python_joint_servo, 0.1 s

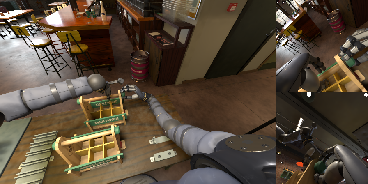R joints 33 7 2 39 132 -96 -99, 579 -107 241, 14 99 1, 12 -3 99, 39, tips 15 20 125, 24 74 126, 7 74 126, -10 41 66, -22 39 59. L joints 88 17 -98 91 51 -69 76, 594 -17 247, 0 0 -100, -99 14 0, 24, tips 15 -27 124, 24 -67 126, 6 -66 125, -10 -40 66, -22 -39 59. Torso joints 828. Base. Camera 126 -29 721, 65 -26 -72, -37 -93 0
right.servo_j([0.581, 0.114, 0.042, 0.680, 2.299, -1.668, -1.727])
right.gripper.move(0.039)
right.move_thumb(0.015, 0.020, 0.125)
right.move_index(0.024, 0.074, 0.126)
right.move_middle(0.007, 0.074, 0.126)
right.move_ring(-0.010, 0.041, 0.066)
right.move_little(-0.022, 0.039, 0.059)
left.servo_j([1.529, 0.293, -1.718, 1.586, 0.893, -1.200, 1.333])
left.gripper.move(0.024)
left.move_thumb(0.015, -0.027, 0.124)
left.move_index(0.024, -0.067, 0.126)
left.move_middle(0.006, -0.066, 0.125)
left.move_ring(-0.010, -0.040, 0.066)
left.move_little(-0.022, -0.039, 0.059)
torso.move(0.828)
base.move(0.000, 0.000, 0.000)

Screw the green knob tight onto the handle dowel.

right.servo_j([0.617, 0.123, 0.031, 0.630, 2.285, -1.726, -1.803])
right.move_thumb(0.015, 0.019, 0.125)
right.move_little(-0.021, 0.039, 0.059)
left.servo_j([1.530, 0.295, -1.717, 1.590, 0.893, -1.201, 1.334])
left.move_index(0.024, -0.066, 0.126)
left.move_middle(0.006, -0.067, 0.125)
left.move_little(-0.021, -0.039, 0.059)
